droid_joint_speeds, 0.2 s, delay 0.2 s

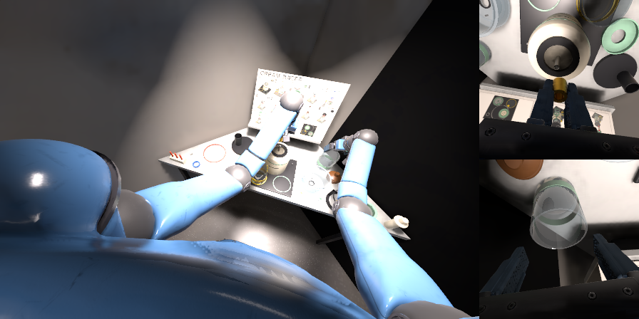R joints 10 40 61 8 -77 -20, 745 -300 944, 42 7 -91, -17 99 0, 94. L joints -23 42 82 -4 -113 21, 639 -3 1063, 21 -2 -98, 0 100 -2, 20. Torso joints 712. Base. Camera 97 22 1625, 53 18 -83, 32 -95 0

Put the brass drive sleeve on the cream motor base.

[0.01, 0.00, -0.01, 0.01, 0.00, -0.01, 0.00, -0.02, 0.00, -0.17, -0.01, 0.11, 0.04, 1.00, 0.000, 0.000, 0.000, 0.00]
